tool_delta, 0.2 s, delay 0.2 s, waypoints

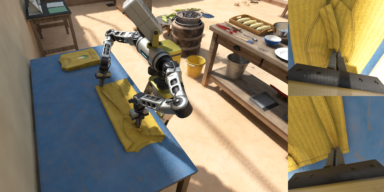R -340 963 1258, -24 96 -11, -87 -26 -42, 5. L -37 960 850, -4 100 -2, 90 5 43, 4. Base. Camera 1795, 0 65 76, 100 0 0

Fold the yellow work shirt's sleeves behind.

R499499499503500500519 L500500500500500500523
